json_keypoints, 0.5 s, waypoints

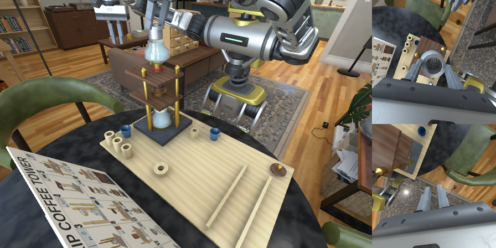R 386 -369 1104, 0 0 -100, 66 -75 0, 17. L 375 -152 1193, 6 -33 -94, -98 -19 0, 57. Base. Camera 792 312 1296, -61 -47 -64, -64 77 4
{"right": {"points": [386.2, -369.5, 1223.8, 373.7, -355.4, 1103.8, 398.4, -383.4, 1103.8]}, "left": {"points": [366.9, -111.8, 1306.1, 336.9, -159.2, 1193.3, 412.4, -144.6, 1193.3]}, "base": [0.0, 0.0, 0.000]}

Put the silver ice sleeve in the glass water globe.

{"right": {"points": [386.1, -369.6, 1223.8, 373.6, -355.4, 1103.8, 398.3, -383.5, 1103.8]}, "left": {"points": [368.0, -111.3, 1300.2, 342.7, -157.7, 1187.3, 408.7, -145.2, 1187.4]}, "base": [-0.2, 0.0, 0.000]}
